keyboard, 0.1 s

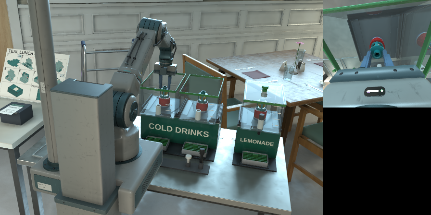R 36 640 1646, 0 100 0, 96 0 -26, 33. Base. Camera 1620, 1 42 91, 100 -3 0

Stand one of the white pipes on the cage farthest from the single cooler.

> r5
